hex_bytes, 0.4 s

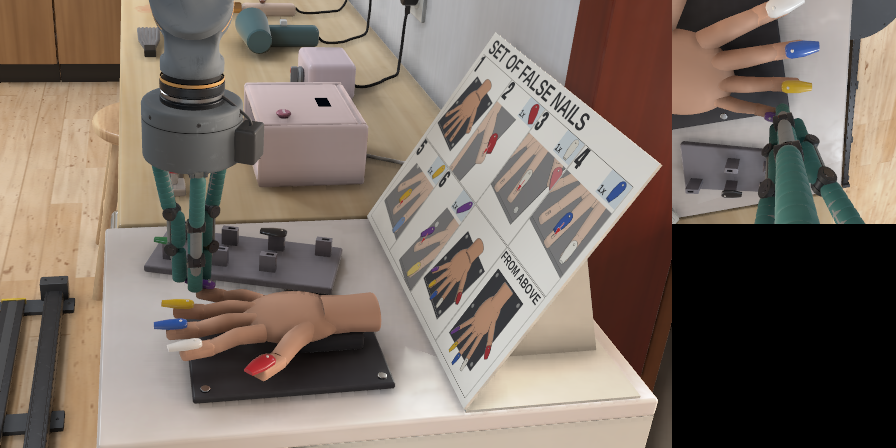R -124 512 859, -1 100 -1, -69 -1 -72, 15. Camera 574, 3 46 89, 100 -6 0

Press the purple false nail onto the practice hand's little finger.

7FF800827800800800F15
